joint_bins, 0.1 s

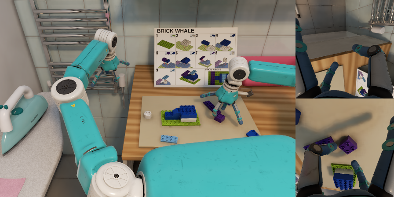R joints 92 58 -67 109 94 -85 -55, 471 -158 53, 14 11 -98, -60 80 0, 46, tips 0 -30 123, 96 0 108, 0 30 123, -96 0 109. L joints 100 48 -68 55 -96 86 62, 682 281 139, 36 0 -93, 77 56 30, 46, tips 0 30 123, 96 0 108, 0 -30 123, -96 0 109. Torso joints 300. Base. Camera -261 229 667, 81 -10 -58, -13 -99 -1

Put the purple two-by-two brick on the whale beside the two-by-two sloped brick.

125 127 127 129 125 130 129 76 128 130 128 128 128 128 128 126 128 128 128 128 128 128 128 128 128 128 128 93 128 128 128 128 128 128 128 128 128 128 128 128 128 128 128 128
